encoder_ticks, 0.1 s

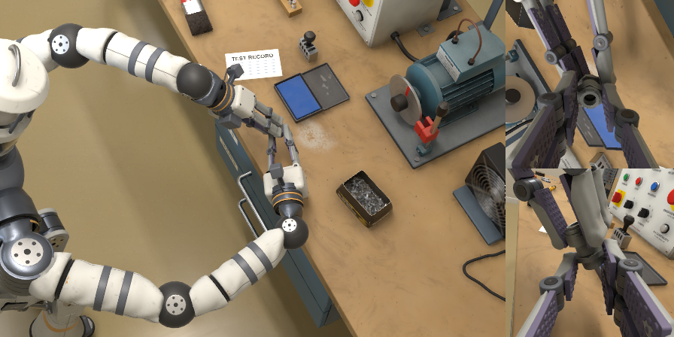R joints 101 44 116 58 151 57 -98, 635 -171 75, 39 91 -12, 89 -34 30, 22. L joints 144 -15 72 43 -76 -57 -68, 617 -152 110, 57 -30 -76, -59 50 -64, 23. Torso joints 326. Camera 194 -847 1601, 21 38 -90, 89 -46 1
3195,2550,3368,2712,3769,2699,934,22,3686,1882,2869,2532,1187,1399,1273,23,326

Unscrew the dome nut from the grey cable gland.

3193,2548,3369,2708,3771,2701,934,0,3685,1883,2865,2535,1187,1402,1603,13,327
